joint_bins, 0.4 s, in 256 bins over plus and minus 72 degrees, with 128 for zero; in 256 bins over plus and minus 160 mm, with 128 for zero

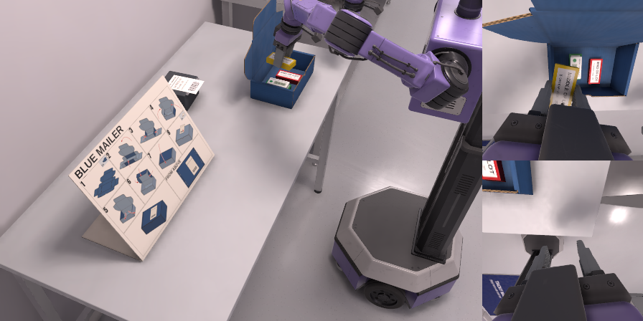R joints 135 58 43 130 -52 -84 72, 390 -220 120, 0 0 -100, 21 -98 0, 55. L joints 122 20 57 91 -45 -76 68, 552 58 166, 18 -4 -98, -23 -97 0, 41. Torso joints 710. Base. Camera 171 1344 1060, 27 -65 -72, -93 -38 0

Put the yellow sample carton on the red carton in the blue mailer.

128 128 128 128 128 128 128 149 115 99 126 101 129 131 144 95 128 128 128 128
